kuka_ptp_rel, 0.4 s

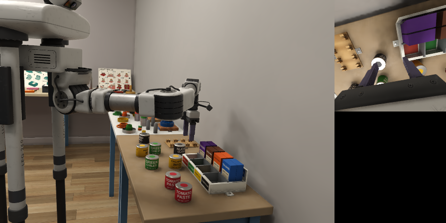R joints 22 92 -85 104 -87 94 -117, 671 251 107, 0 0 -100, 32 -95 0, 68. Torso joints 605. Base. Camera 621 -958 452, -4 98 -20, 100 6 6

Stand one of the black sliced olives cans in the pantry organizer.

PTP_REL {A1 -3.74, A2 -0.74, A3 -1.49, A4 2.95, A5 -0.96, A6 -1.40, A7 6.58}
